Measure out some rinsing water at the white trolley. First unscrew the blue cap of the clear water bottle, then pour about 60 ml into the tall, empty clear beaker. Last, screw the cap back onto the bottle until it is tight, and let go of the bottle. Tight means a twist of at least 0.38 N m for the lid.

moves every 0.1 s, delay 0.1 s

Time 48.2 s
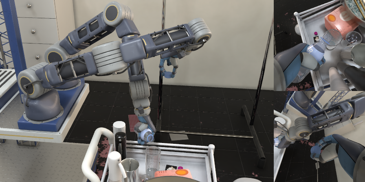C529 R530634523500600500422500563023t514520604i520556605m506556605r492536547e476602486 L503699498455579459417446488000t515467599i517457600m504465601r491458599e479588565

hold
hold
hold
hold
hold
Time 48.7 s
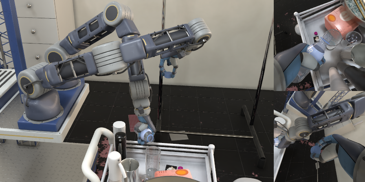C529 R530634523500600500422500563023t514520604i520556605m506556605r492536547e476602486 L503699498455579459417446488000t515467600i517457600m504465601r491458599e479588565

hold
hold
hold
hold
hold
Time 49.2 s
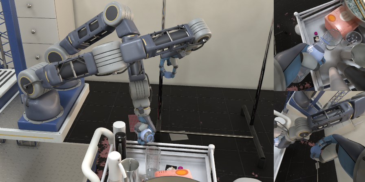C529 R530634523500600500422500563023t514520604i520556605m506556605r492536547e476602486 L503699498455579459417446488000t515467599i517457600m504465601r491458599e479588565

hold
hold
Rt501520494i497488496m500493498
hold
hold
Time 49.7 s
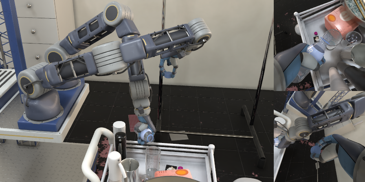C529 R530634523500600500422500563023t514520604i520556605m506556605r492536547e476602486 L503699498455579459417446488000t515467599i517457600m504465601r491458599e479588565

hold
hold
hold
hold
hold
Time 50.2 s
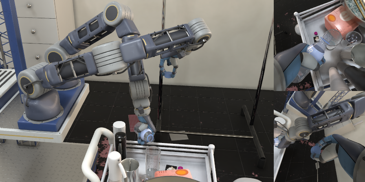C529 R530634523500600500422500563023t513520604i519556605m506556605r492536547e476602486 L503699498455579459417446488000t515467599i517457600m504465601r491458599e479588565

hold
hold
Ri499489496
hold
hold
